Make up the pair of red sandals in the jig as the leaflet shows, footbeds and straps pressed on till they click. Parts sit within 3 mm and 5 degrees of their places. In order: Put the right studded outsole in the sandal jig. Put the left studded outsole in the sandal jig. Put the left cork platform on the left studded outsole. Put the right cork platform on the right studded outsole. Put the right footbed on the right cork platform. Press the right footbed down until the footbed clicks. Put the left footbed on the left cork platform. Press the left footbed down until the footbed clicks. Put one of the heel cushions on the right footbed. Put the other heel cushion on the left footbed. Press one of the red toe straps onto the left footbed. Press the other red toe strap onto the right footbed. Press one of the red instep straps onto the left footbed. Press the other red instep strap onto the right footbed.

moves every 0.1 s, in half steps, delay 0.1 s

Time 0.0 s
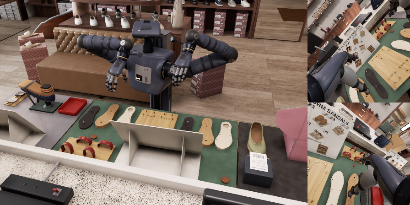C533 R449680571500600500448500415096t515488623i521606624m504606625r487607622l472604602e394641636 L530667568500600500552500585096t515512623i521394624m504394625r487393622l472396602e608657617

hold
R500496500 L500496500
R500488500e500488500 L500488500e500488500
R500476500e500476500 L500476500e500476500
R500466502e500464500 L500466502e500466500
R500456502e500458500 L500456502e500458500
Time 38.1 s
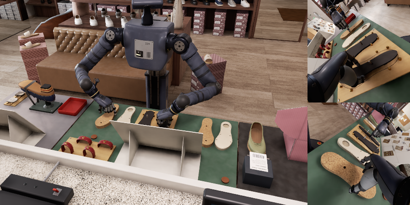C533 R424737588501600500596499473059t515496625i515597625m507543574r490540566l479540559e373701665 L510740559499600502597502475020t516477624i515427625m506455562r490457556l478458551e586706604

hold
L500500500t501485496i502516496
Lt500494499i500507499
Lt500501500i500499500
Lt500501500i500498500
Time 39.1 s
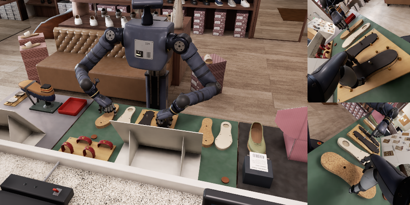C533 R424737588501600500596499473059t515496625i515597625m507543574r490540566l479540559e373701665 L509741560499600502597502475035t515487624i515417626m506456565r490458558l478459553e586706604

Lt500513500i500489500m500500506l500501503
Lm500500505r500500504l500500503
Lm500500504l500500502
L500498500t500499500r500500502
L500482500m500500501r500500502
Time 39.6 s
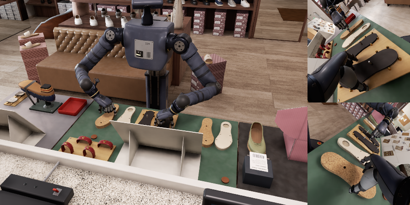C533 R424737588501600500596499473059t515496625i515597625m507543574r490540566l479540559e373701665 L509740560499600502597502475060t515504624i515402626m506456573r490460564l478460558e586706604

L502460500l500500501
L516442497
L537432491
L563452487l501501501
L588482482e545466521
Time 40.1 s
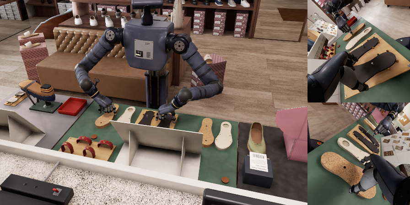C533 R424738588501600500596499473059t515496625i515597625m507543574r490540566l479540559e373701665 L515727558499600502597502475059t515504624i515402626m506456574r490460566l478460559e593699602

L600502479500502500500e544468531
L602506478e540468529
L602504478e536470527
L602504480500502498500
L602504480498502498500
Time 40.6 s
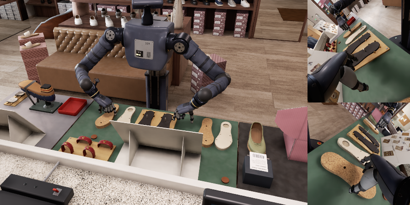C533 R424738589501600500596499473059t515496625i515597625m507543574r490540566l479540559e373701665 L542727553498600502596502474059t515504624i515402626m506456574r490460566l479461560e603691610

L600506479
L596516479
L588528480500502498500
L559538486
L524542496
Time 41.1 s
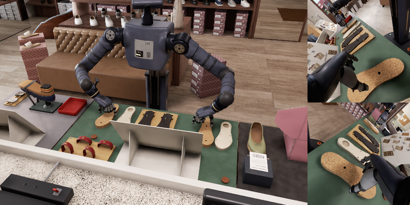C533 R424737589501600500596499473059t515496625i515597625m507543574r490540566l479540559e373701665 L567732547498600501596502473059t515504624i515402626m506456574r490460566l479461560e606688613

L504532500
hold
hold
hold
R500512500t500501500i500497500
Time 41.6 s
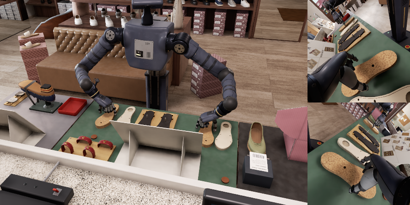C533 R424737589501600500596499473059t515496625i515597625m507543574r490540566l479540559e373701665 L569737547499600501596501472059t515504624i515402626m506456574r490460566l479461560e606689613

R500524500t500504500i500494500
R500528500
R500524502498502500500t500503500i500495500
R500516502t500503499i500494500
Rt500503499i500494500
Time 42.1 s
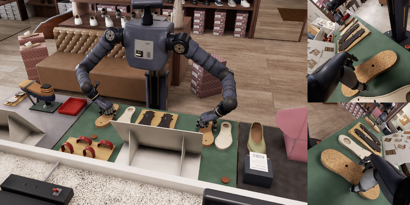C533 R424743589501600500596499472051t515501625i515590625m507543574r490540566l479540559e374703666 L569737547499600501596501472059t515504624i515402626m506456574r490460566l479461560e606689613

Rt500504500i500499500
Rt500506500
Rt500503500i500498500
Rt501512500i501486500m500500499r500500499l500500499
Rt501522499i502475498m500500497r500500497l500500497
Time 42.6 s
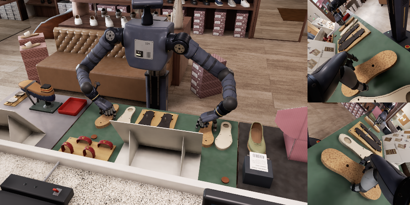C533 R424743589501600499596499472045t515505624i515588625m507543574r490540566l479540559e374703666 L569737547499600501596501472059t515504624i515402626m506456574r490460566l479461560e606689613

Rt501531496i502469495
Rm500500497r500500497l501500498
Rt502532496i503470495m500500497r500500497l501501498
R500494500t502531496m500500497l501501498
R500474500i503470495m500500497r500500497l500500498
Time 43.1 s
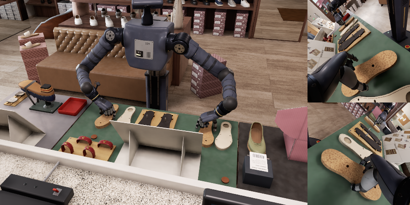C533 R424743589501600499596499472043t515506624i515585625m507544569r490540561l479540555e374702666 L569737547499600501596501472059t515504624i515402626m506456574r490460566l479461560e606689613

R500450500m500500497l500500498
R506422496m500500497r500501497l500500498
R523410494
R555434482m500501497r500501498l500501498
R588472470
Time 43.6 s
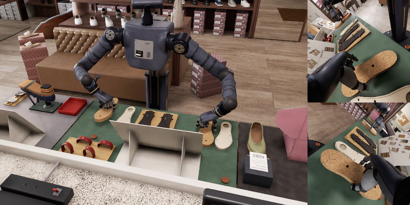C533 R428726587501600499596499472043t515506624i515585625m507544565r490541558l479540552e373700659 L568737547499600501596501472059t515504624i515402626m506456574r490460566l479461560e605689613

R603492464
R605498462t503531496r499501499
R605500464e569528429
R605500466
R607498466r500502499
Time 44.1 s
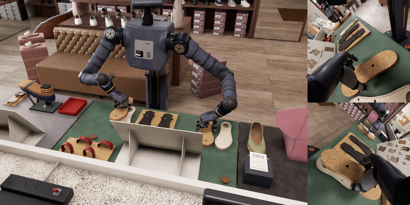C533 R455725578501600500596499472043t515506624i515585625m507545563r490542556l478541551e390707639 L569737547499600501596501472059t515504624i515402626m506456574r490460566l479461560e606689613

R607500464
R605500464
R603500466
R605500466
R605500464
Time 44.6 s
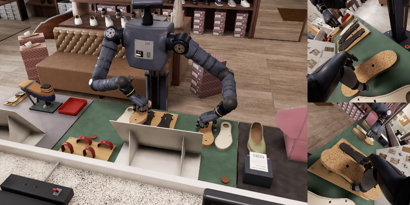C533 R484725568501600500596499472043t515506624i515585625m507545563r490543556l478541551e411707622 L569737547499600501596501472059t515504624i515402626m506456574r490460566l479461560e606689613

R605498464e574478449
R599500467498498498500e554462444
R570516477e525462456
R537528487e506476476
R513520493e499490492
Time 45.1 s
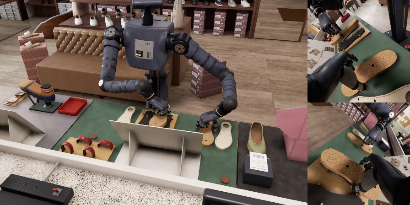C533 R508727560501600500596499473043t515506624i515585625m507545563r490543556l478541551e423699610 L569737547499600501596501472059t515504624i515402626m506456574r490460566l479461560e606689613

hold
R498500500
hold
hold
R500506502500502500500
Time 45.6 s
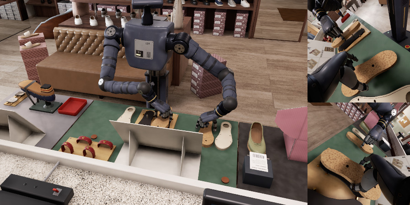C533 R509729560502600499596498473043t515506624i515585625m507545563r490543556l478541551e423699610 L569737547499600501596501472059t515504624i515402626m506456574r490460566l479461560e605689613

R502512504e494498498
R502518504500502500500e488494495
R500520500e490492495
R500524500e492496497
R498526502e492496497
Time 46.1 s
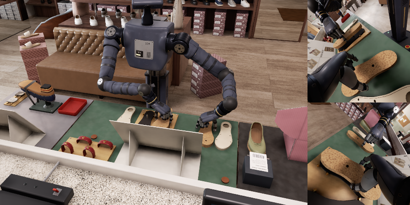C533 R510733560501600499596498471043t515506624i515585625m507545563r490543556l478541551e421698609 L569737547499600501596501472059t515504624i515402626m506456574r490460566l479461560e606689613

R498526502e492496499
R500522500e496496498
R500514500
hold
hold
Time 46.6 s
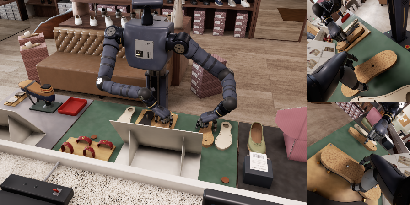C533 R510738560501600499596498471043t515506624i515585625m507545563r490543556l478541551e420698609 L569737547499600501596501472059t515504624i515402626m506456574r490460566l479461560e605689613

Rt502524498i502477497e496494496 L500512500t500495500i500503500
Rt500508500i500492500 L500524498t500494500i500504500
Rt500499500i500501500 L500528498498500500500t500495500i500504500
Rt500498500i500502500 L500524500t500495500i500504500
Rt500497500i500503500 L500516502t500495500i500504500
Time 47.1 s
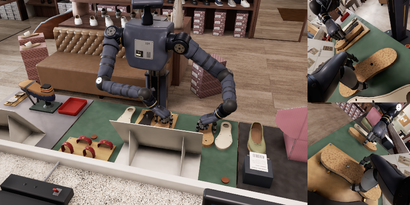C533 R510739560501600500596498471046t515505624i515587625m507545563r490543556l478541551e419697609 L569742547499600500596501472051t515498624i515407626m506456574r490460566l479461560e604690613

Rt500496500i500504500 Lt500495500i500504500
Ri500504500m500499505r500498504l500500503 Lt500495500i500504500
Rt500499500m500498507l500499503 Lt500501500i500504500
Rm500499507r500498507l501498506 Lt500494500i500505500
Rm500500506r500500504l500499503 Lt501482499i501515500m500500498r500500497l500500498
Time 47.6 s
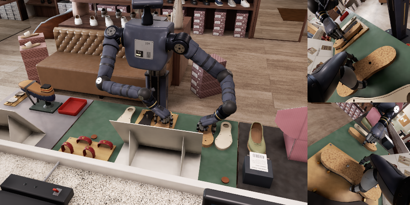C533 R510739560502600499596498471051t515501624i515591625m507543569r490541559l478541554e419697609 L569743547499600500596501472045t515495624i515412626m506456574r490460566l479461560e604691613

Rr500500504l500500503 Lt501471497i502525498m500500497
Rm500501503l500500502 Lt501470496i502528497m500500497r500500497l501500497
Rr500500502 Lt501470495i502531496m500500497r500500497l501499497
Rr500500502l500500501 Lt502470495m500500497r500500497
R500494500t500496500i500505500l500500501e494492494 L500494500m500500497r500500497l500500498
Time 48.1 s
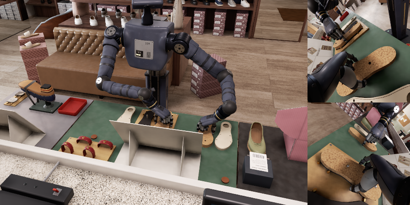C533 R510739560502600499596498471051t515501624i515592625m507544574r490541565l478540558e419697609 L569743547499600500596501472041t515491624i515412626m506456570r490460562l479461556e604691613

R500476500t500494500i500506500r500499501e489476483 L500474500m500500497r500500497l500500498
R494458502e480462476 L498450500
R471448514t500498500l501499501e459468487 L492422503m500500497r500499497l500499498
R444448524 L477410506
R421468532 L443434516m500500497l500499498
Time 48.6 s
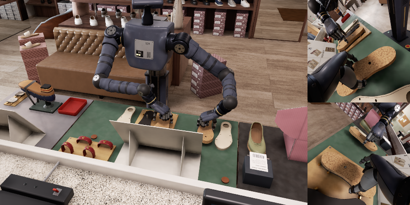C533 R506730562501600499596498471060t515496624i515598625m507544574r490540566l479539560e410690606 L568731547499600500596501472041t515491624i515412626m506456565r490459558l479460553e607686613

R407490535 L408470523m500499498r499499499
R403504539e418512554 L392492526
R403504539502502502500e421510560 L392498526
R403506539 L394502526r500499499l500499499
R403504539 L392502528
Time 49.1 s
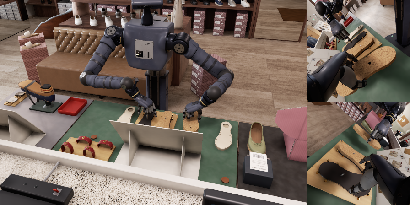C533 R481727572501600499595499470060t515496624i515598625m507544574r490540566l479539560e388692620 L543724553500600500596500472041t515491624i515412626m506455563r490458557l478459551e603690609

R403506539 L390500528
R403506537 L390500526
R409518535 L392502526e444544468
R423532532 L392502526e434548469
R452542521 L392500526e428546469
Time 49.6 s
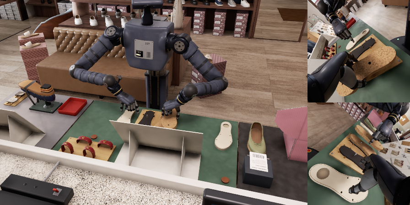C533 R455731582501600499595499470060t515496624i515598625m507544574r490540566l479539560e370688640 L513725560500600500596500472041t515491624i515412626m506455563r490458556l478458551e590701599

R481544507 L394500526
R496528500 L394500526
L400502525
R500500500 L428516519
L459526511
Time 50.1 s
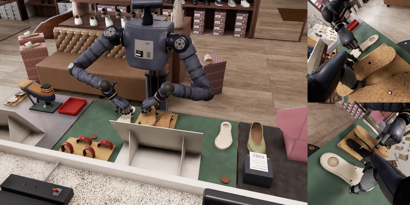C533 R451738583501600500596499470060t515496624i515598625m507544574r490540566l479539560e370689643 L485726567500600500596500472041t515490624i515412626m506455563r490458556l478458551e570709592

L484520505
R502500500
hold
hold
L504504502500498500500
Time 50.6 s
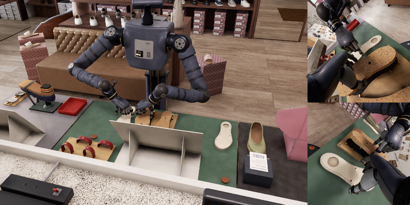C533 R451738583501600500596499470060t515496624i515598625m507544574r490540566l479539560e370689643 L482729568499600500596501472041t515490624i515412626m506455563r490458556l478458551e569711593

L506510502500496500500
L506514502
L502518502
L500524500
L498526500
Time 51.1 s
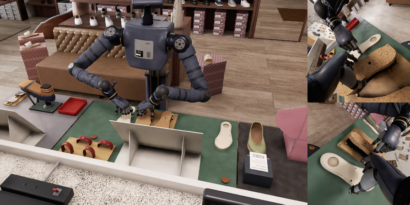C533 R451738583501600500596499470060t515496624i515598625m507544574r490540566l479539560e370689643 L483733568499600500597501474041t515490624i515412626m506455563r490458556l478458551e570711595

L498526500
L498524502
hold
L500504500
hold
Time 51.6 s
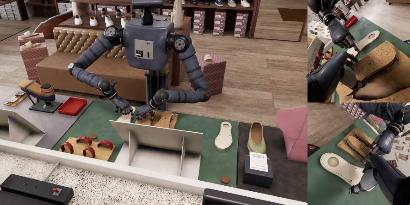C533 R451738583501600500596499470060t515496624i515598625m507544574r490540566l479539560e370689643 L482738568499600500597501474041t515491624i515412626m506455563r490458556l478458551e570712597

hold
R500512500t500504500i500496500 L500500500t503477497i502523498
R500524498t500505500i500495500 Lt501492500i501508500
R498528498t500505500i500495500 Lt500501500i500499500
R500524500t500504500i500495500 Lt500502500i500498500
R500514500t500505500i500495500 Lt500503500i500497500
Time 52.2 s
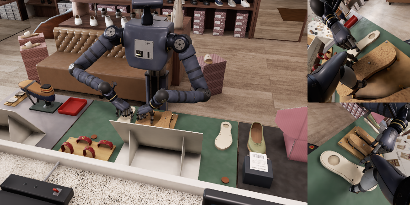C533 R451742583501600500596499470052t515501625i515592625m507544574r490540566l479539560e371691643 L482738568499600500597500474044t515492625i515411625m506455563r490458556l478458551e570712597

Ri500495500 Lt500504500i500496500
Rt500504500i500495500 Li500497500
Rt500501500i499500500 Lt500504500i500501500m500501505r500502503l500501501
Rt500509500i500491500m500500499r500500499l500500499 L500498500i500502500m500502507r500502506l501502505
Rt500519499i501481499m500500497r500500497l500500497 Li500501500m500502507r500501505l500502504
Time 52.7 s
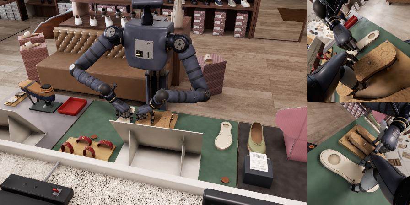C533 R451743583501600500596499470046t515505624i515588625m507544574r490540566l479539560e371691643 L482738568499600500597501474050t515498625i515408625m506456567r490459559l478459552e570712597

Rt501527497i502473497l501500497 Lm500500506r500500503l501501506
Rm500500497r500500497 L500500500r500500502
Rt502528497i503472496m500500497r500500497l501501497 Lm500499503r500500502l501500504
Rm500500497r500500497 Lr500500502l500500502
R500496500m500500497r500500497l500500498 L500496500t500505500i500495500r500500502
